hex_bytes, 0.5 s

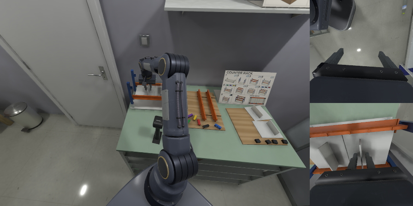R -49 596 674, 1 99 15, -100 0 6, 25. L -396 490 -307, 0 100 0, -43 0 -91, 110. Base. Head -45 48. Camera 742, 0 75 67, 100 0 0

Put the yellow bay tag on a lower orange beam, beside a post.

7F880367B800800800C6A800800800800800800000800800800800800
